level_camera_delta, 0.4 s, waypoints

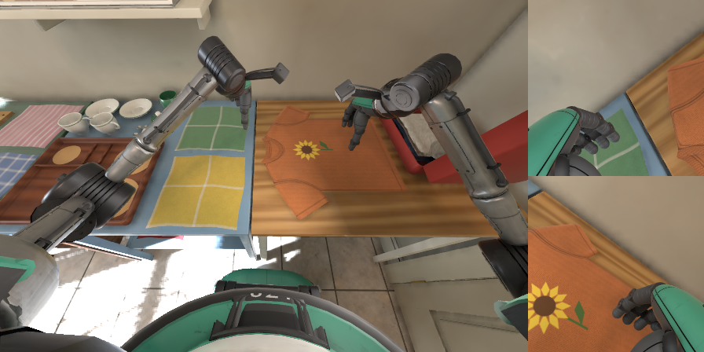R 231 341 359, 1 100 -1, 10 1 99, 74, tips 15 2 124, 21 91 126, 4 92 125, -12 92 122, -28 95 107. L -55 334 437, 0 100 7, -1 7 -100, 74, tips 15 -2 124, 21 -91 126, 4 -92 125, -12 -92 122, -28 -95 107. Base. Head 3 49. Camera 1266, -1 84 55, 100 1 0

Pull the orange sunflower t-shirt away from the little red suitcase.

R543525538500499501478t500512500i500491500m500491500r500489500l500490502 L524527517501500500478t500488500i500509500m500509500r500511500l500511502 B500500500 E500500
